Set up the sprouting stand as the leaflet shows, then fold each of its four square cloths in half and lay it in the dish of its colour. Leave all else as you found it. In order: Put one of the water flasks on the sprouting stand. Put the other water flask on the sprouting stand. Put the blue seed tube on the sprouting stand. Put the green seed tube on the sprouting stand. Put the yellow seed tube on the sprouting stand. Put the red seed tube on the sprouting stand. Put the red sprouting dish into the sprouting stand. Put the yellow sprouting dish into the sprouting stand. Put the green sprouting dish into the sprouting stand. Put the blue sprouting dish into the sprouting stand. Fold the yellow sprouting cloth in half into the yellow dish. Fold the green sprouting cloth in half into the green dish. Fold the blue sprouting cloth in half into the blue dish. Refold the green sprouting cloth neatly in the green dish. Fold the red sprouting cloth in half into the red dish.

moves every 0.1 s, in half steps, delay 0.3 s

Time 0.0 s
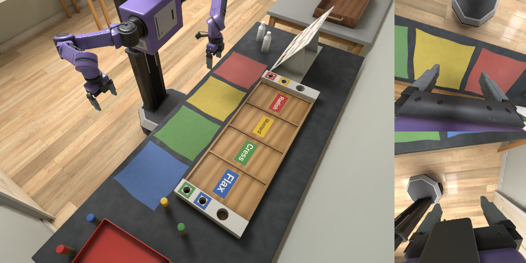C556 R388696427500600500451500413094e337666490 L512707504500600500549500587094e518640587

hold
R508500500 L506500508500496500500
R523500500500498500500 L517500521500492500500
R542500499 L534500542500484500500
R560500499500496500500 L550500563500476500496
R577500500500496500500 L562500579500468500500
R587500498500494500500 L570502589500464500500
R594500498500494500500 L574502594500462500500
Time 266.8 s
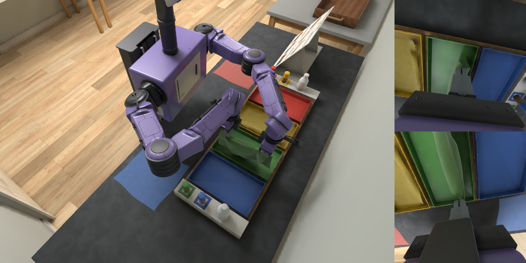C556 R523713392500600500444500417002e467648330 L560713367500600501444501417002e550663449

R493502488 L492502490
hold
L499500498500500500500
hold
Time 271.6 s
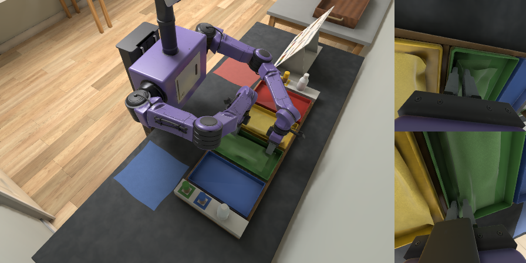C556 R536740412485597479445475420015e501657358 L574739386485597479446474420015e566685480

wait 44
R500498500 L500498500500500500503
R498492499 L500494500498500499500
R498486499498498499505 L501486498498500499503
R498476499 L501478498
R500470500500498500504 L498470499501502498504
R500464500504500499500e490484489 L498464499503502497500
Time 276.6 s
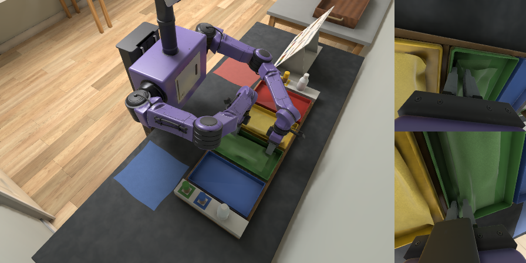C556 R536739412485597479445475420015e501657358 L574739386485597479446474420018e566685480

R500460500507500498504e486488482 L500460500507500496504
R500458500508500494500 L500458500510500494500
R500458500508500494504 L500458500510500494503
R500458500508500494500 L500456500510500494500
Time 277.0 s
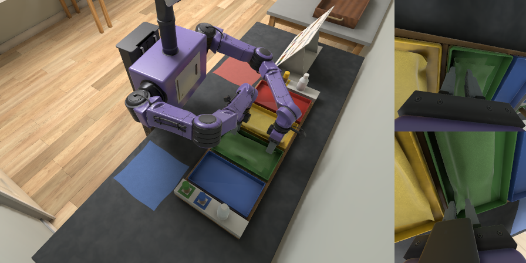C556 R536735412486597479446475420024e500654357 L574735385486597479445474420025e567683480

R500458500510500494503 L500456500508500494503
R500460500510500494500 L500460500508500494500
R498466499507500496500e482490481 L498466499508500494500
R498474499505500497500 L498474499
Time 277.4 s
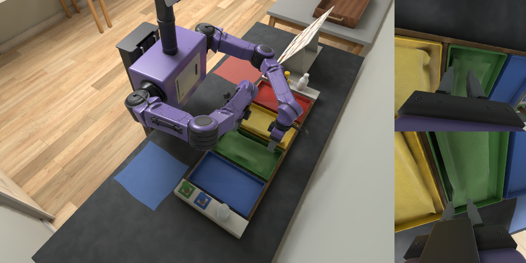C556 R535728412489598483445480419032e497651354 L574728385489598483444480419032e567678477

R500482500 L500482500505500497500
R500490500502500499500 L502490501
hold
R500498500
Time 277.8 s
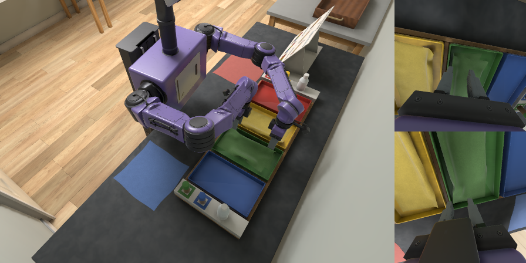C556 R535722412492599488444485418035e494649351 L574723385492599488444485419035e567673475

hold
hold
hold
R497500497 L497500497500506500500
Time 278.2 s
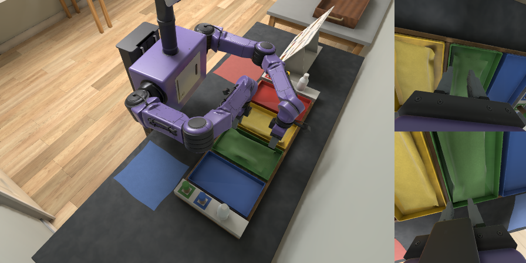C556 R535721412493599489444487418035e493648350 L574721385493599489444487418035e566672475

R490498491500500500503 L493502494501514498500
R484498483502498499500 L490504489501524498500
R477496477 L487504486501532496500
R474496474502496499500e471504468 L486506484501540496500
R470496471502496499500 L484506481501544496500
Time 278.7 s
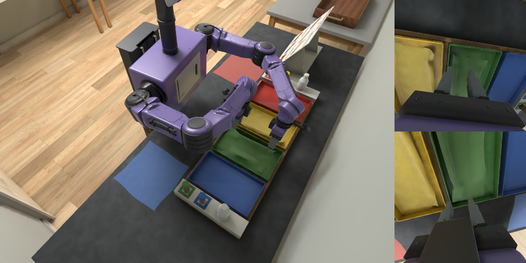C556 R535721411493599489444487418038e493648350 L574721385493599489440487421035e566672474

R470496471502494499500 L483508479501546496500
R469496469 L483506479501546496497
R469494469502496499500 L483506479501548496500
R469494469502496499503e460506464 L482508481502548494500
